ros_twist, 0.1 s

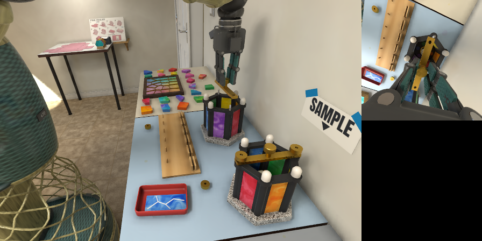R 855 -74 238, -1 -1 -100, 99 11 -1, 23. Camera 651 -689 480, 7 84 -53, 99 -11 -5

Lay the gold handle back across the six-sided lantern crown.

twist: {linear: {x: 0.019, y: 0.064, z: -0.063}, angular: {x: 0.03, y: 0.00, z: -0.18}}
gripper: {position: 0.012}
